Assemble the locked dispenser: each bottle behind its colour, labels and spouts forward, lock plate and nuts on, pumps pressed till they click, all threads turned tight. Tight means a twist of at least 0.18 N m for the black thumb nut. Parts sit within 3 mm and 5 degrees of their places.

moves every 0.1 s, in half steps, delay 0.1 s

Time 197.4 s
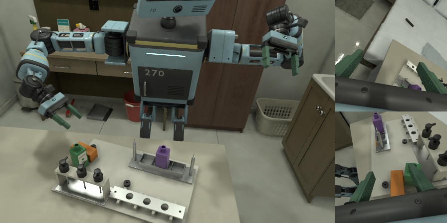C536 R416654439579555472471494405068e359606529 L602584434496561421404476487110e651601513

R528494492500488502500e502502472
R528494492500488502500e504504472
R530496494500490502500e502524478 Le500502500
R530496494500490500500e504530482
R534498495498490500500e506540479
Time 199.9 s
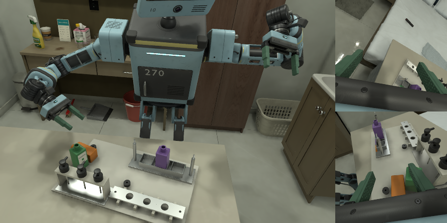C536 R417655439582548468466495406068e368641532 L602584434495561421404476487110e651601513

R471508510502510500500e505508524
R474508509502508502500e504506521
R478506510502508502500
R482504509502506500500
R489504506502504500500
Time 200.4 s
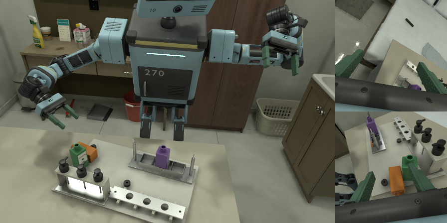C536 R410657442578549462458497409068e369643539 L602584434495561421404476487110e651601513

R493502503
R496500501
hold
hold
hold
R500514500500502500500
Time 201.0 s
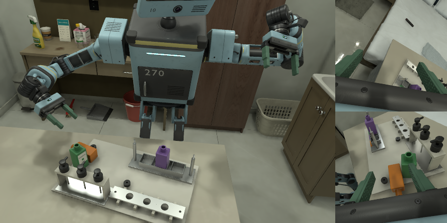C536 R408658443578550461457497410068e369643540 L602584434495561421404476487110e651601513

R500530500
R500554500
R500574500
R500584500502500500500
R500578500
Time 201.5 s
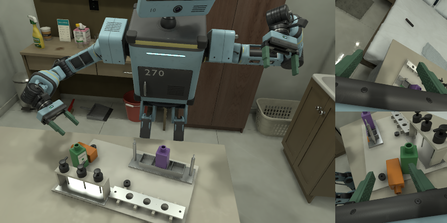C536 R408669442577550461456497410068e372648541 L602584434495561421404476487110e651601513

R500560500
R500538500
R500518500
hold
R500500500
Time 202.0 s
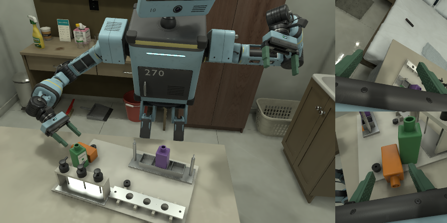C536 R408683442577550461456498410068e375652541 L602584434496561421404476487110e651601513

hold
R500502500
R503508496498500500500
R509516494
R517532489498502500500
R521542486496502499500
R521544488
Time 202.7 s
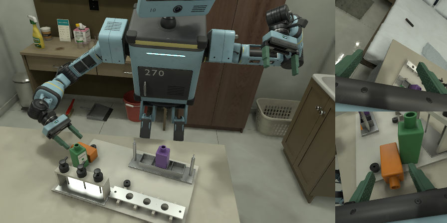C536 R410687441577550460456497410068e377655540 L602584434496561421404476487110e651601513

R518538489
R512526492
R507514497
hold
R502502500
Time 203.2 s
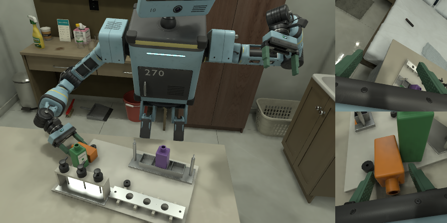C536 R414695438577549459455496411068e380659538 L602584434496561421404476487110e651601513

R500500500500500500495
hold
R500500500500500500495
hold
R500500500500500500495
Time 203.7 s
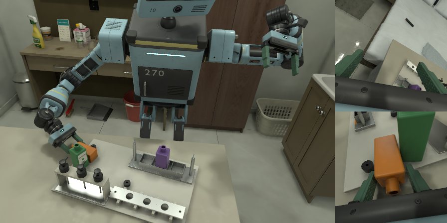C536 R415695438577549459455496411058e380660538 L602584434496561421404476487110e651601513

hold
R500500500500500500495
hold
R500500500500500500495
hold
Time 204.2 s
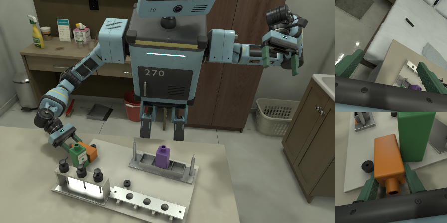C536 R415695438577549459455496411048e380660538 L602584434495561421404476487110e651601513

hold
hold
R500486500
R500466500
R498436498
R498414498
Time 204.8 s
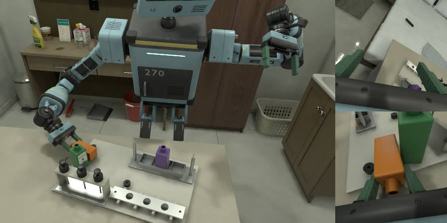C536 R415692438577549459455496411048e379658538 L602584434495561421404476487110e651601513

R500400500e475466501
R504398499
R513406497503500507500
R526420493505500515500
R543442490508500522500
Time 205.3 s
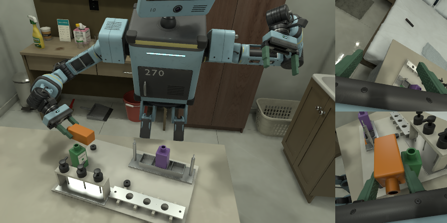C536 R416667438576551460455496411048e372648537 L602584434496561421404476487110e651601513

R555462489510500529500
R555474489512500531500e476442438
R549480490510500529500e493474433
R547482491509500526500e506500430
R544484493509500526500
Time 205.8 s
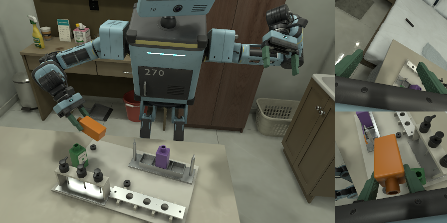C536 R429656436560572466457493410048e365633524 L602584434496561421404476487110e651601513

R547482491511500527500
R553480490512498529500
R560476488514498533500
R566472487515498538500
R576466487518498542500
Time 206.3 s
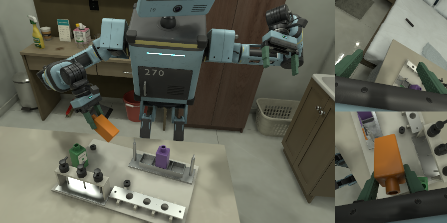C536 R443652434537589475460491409048e374638496 L602584434496561421404476487110e651601513

R578466487519498545500e604458352
R576468487518498542500e593422376
R571472490518496540500e581392402
R576478489520496543500e593370413
R580488488521498545500e613374425
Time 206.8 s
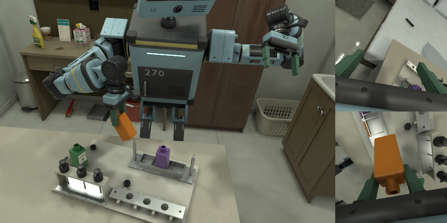C536 R464644431498600492466492406048e399622461 L602584434496561421404476487110e651601513

R576506489522498543500e626402444
R569526490519498539500e624432464
R553554492514498529500e602460480
R537578497510498520500e578480489
R525590499508498512500e565490493
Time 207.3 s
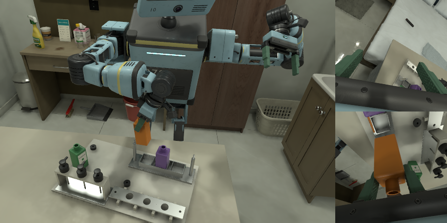C536 R483648428461591510469497405048e431599448 L602584434496561421404476487110e651601513

R519588498506498509500e558494498
R513566498e545494499
R508544500502500502500e531496500
R502520498e516498499
hold
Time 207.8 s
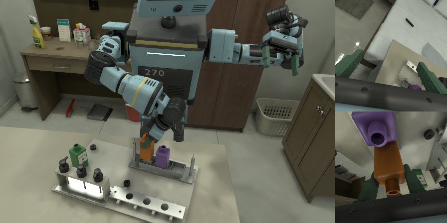C536 R487668428453587514470499405048e445597447 L602584434496561421404476487110e651601513

hold
hold
R500504502502500500500
R498512502
R498520502504502503500
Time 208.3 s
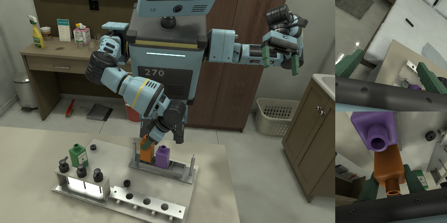C536 R487670428453587515470500405048e446597447 L602584434496561421404476487110e651601513

R498526502
R500532502
R498534502
R498526502
R498516502
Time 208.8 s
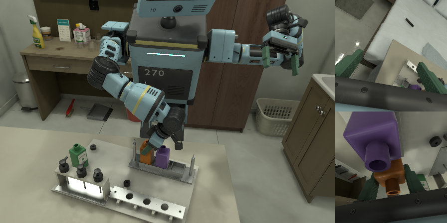C536 R487677428452586516469500405048e447602447 L602584434495561421404476487110e651601513

hold
hold
hold
R498504502502500502510
R498504502502500502507
hold
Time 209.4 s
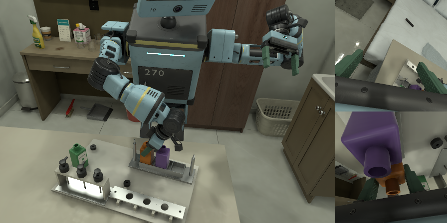C536 R487678428452586516469500405053e448603447 L602584434496561421404476487110e651601513

hold
R502496500
R500482500
R500462500
R496436499498502500500
